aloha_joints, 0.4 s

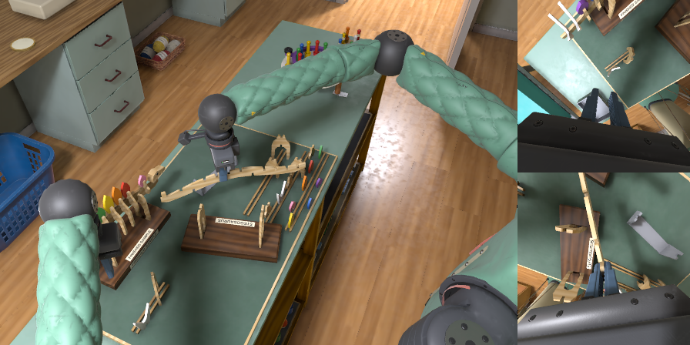R joints 95 11 -92 92 -85 89 18, 737 178 184, 0 0 -100, 89 -46 0, 5. L joints 101 82 -87 111 97 -103 3, 627 565 275, 0 0 -100, -46 -89 0, 20. Torso joints 563. Camera 77 653 1069, 50 -46 -73, -67 -74 0
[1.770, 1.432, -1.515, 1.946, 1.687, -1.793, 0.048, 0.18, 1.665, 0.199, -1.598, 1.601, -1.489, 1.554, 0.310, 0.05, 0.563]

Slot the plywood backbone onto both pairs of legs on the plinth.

[1.770, 1.431, -1.515, 1.945, 1.687, -1.794, 0.048, 0.18, 1.691, 0.163, -1.589, 1.681, -1.464, 1.558, 0.705, 0.00, 0.563]
